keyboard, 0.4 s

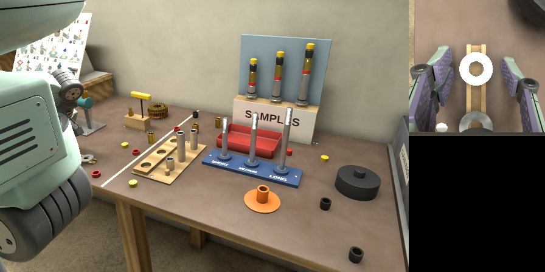R -485 450 801, -45 87 21, 43 0 90, 57. Base. Camera 1236, 0 47 88, 100 1 0

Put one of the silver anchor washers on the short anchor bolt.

> a1 w1 x40
